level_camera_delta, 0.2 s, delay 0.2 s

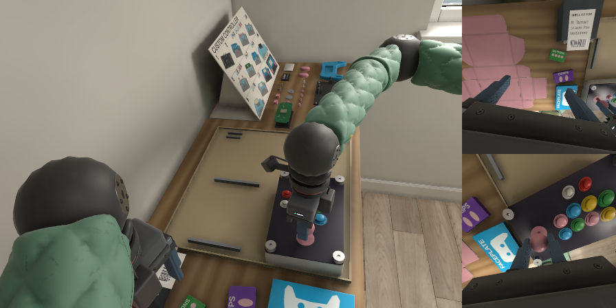R 93 549 394, 0 100 0, 45 0 89, 33. L -158 404 177, 0 100 0, 53 0 85, 110. Base. Camera 1447, -7 65 76, 99 11 0

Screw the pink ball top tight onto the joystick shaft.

R500501500500600501467 L500500500 B500500500
